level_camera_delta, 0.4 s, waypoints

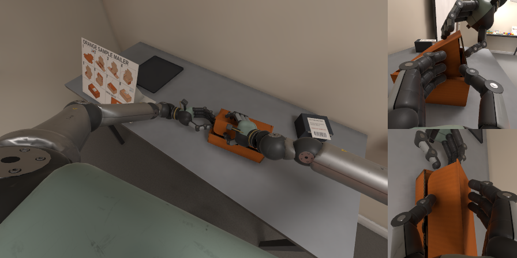R 146 548 406, -35 58 74, 33 -66 67, 55, tips 0 -38 145, 23 35 146, 0 35 146, -23 35 147. L 71 583 454, 93 -5 -37, -36 4 -93, 22, tips 0 20 145, 23 -19 147, 0 -19 147, -23 -18 146. Base. Head 24 54. Camera 691, 0 81 58, 100 0 0

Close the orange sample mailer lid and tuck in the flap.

R503522503482500510499t500501500i500501500m500500500r500500500 L502511498498500503500t500500500i500500500m500500499r500496502 B500500500 E499500
